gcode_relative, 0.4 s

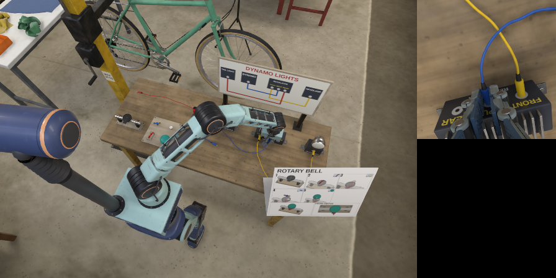R 510 -431 903, 22 -1 -98, 1 100 -1, 12. Base. Camera -161 -368 2066, 44 19 -88, 33 -94 -4

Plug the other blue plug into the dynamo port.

G91 G1 X-15.1 Y11.0 Z31.2 A-0.4 B-0.5 C-3.5 S28.5
M100 (base) 0.3 -0.2 0.0
